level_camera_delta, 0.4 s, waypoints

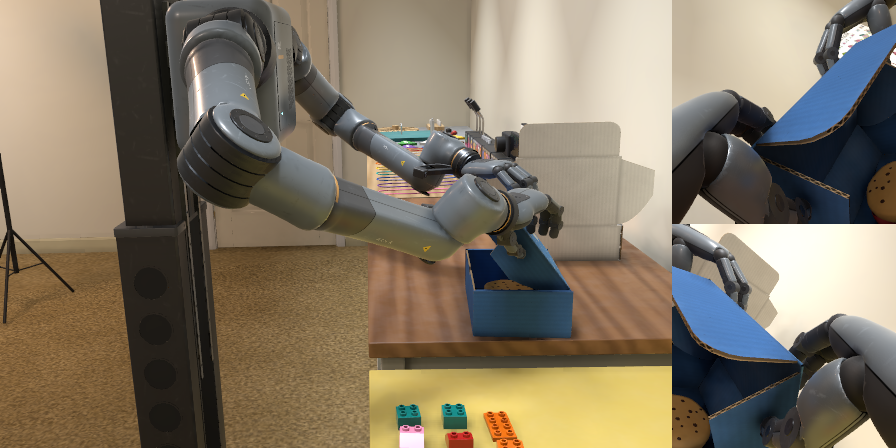R 295 308 1060, 36 81 46, 62 -58 54, 36, tips 17 23 122, 26 74 124, 6 77 124, -15 74 121. L 316 309 1250, 35 81 -46, -47 58 67, 45, tips 17 -18 124, 26 -78 125, 6 -81 125, -16 -80 121. Base. Camera 1247, -1 25 97, 100 4 0

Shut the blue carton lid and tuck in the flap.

R486520501489479507504t500498501i500503501m500503500r500502500 L487520504516516496491t499497500i500503500m500505500r500502500 B500500500
